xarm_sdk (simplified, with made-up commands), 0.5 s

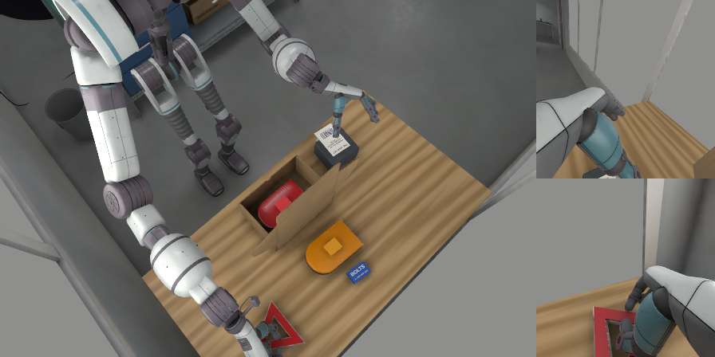R 951 -386 30, 34 47 -82, 81 -58 1, 9, tips 24 36 134, 26 75 136, 9 55 79. L 642 262 193, 67 -25 -70, -35 -94 0, 119, tips 21 14 152, 30 -128 154, 5 -129 155. Base. Camera 961 -348 1287, -32 23 -92, 68 73 -5
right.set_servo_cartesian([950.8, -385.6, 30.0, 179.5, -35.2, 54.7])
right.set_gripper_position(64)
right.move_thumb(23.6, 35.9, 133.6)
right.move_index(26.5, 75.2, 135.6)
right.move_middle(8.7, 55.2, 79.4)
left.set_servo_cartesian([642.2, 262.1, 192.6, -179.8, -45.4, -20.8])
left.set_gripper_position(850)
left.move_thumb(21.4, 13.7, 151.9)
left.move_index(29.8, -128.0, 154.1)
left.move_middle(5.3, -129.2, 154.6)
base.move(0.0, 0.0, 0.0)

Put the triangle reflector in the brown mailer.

right.set_servo_cartesian([844.5, -381.6, 71.9, 179.9, -35.2, 48.3])
right.set_gripper_position(0)
right.move_thumb(24.3, 42.8, 130.3)
right.move_index(27.5, 67.5, 132.2)
right.move_middle(8.8, 55.3, 79.4)
left.set_servo_cartesian([641.6, 261.8, 192.7, -179.7, -45.4, -21.0])
left.move_thumb(21.6, 14.2, 151.9)
left.move_index(29.7, -128.5, 153.8)
left.move_middle(5.4, -129.4, 154.6)
base.move(-0.1, 0.1, 0.0)
